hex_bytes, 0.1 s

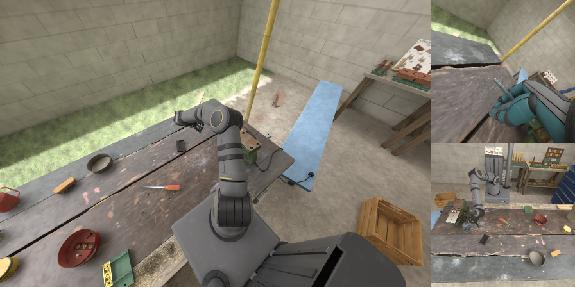R -101 652 631, 6 100 4, 62 -7 78, 3, tips 13 31 104, 20 46 105, 5 46 105. Base. Head -38 52. Camera 1560, 0 78 62, 100 0 0

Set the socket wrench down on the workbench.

8507CF8A980481A78AFFF800800800800800800800800800800800800800800
